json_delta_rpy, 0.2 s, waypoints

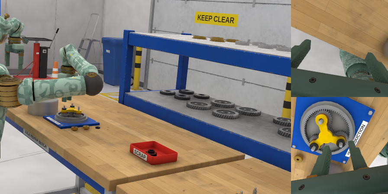R 476 -149 117, 0 1 -100, -94 -35 0, 36. L 510 338 198, 0 1 -100, 0 -100 -1, 110. Base. Camera -782 -1636 537, 76 62 -19, 64 -76 9

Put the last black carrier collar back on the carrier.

{"right": {"position": {"x": 13.9, "y": -33.6, "z": 9.5}, "rotation": {"roll": -0.1, "pitch": 0.0, "yaw": 0.0}}, "left": {"position": {"x": 0.3, "y": 0.1, "z": 0.4}, "rotation": {"roll": -0.3, "pitch": -0.2, "yaw": 0.1}}, "base": {"forward": 0.2, "left": 0.2, "turn_left": 0.0}}
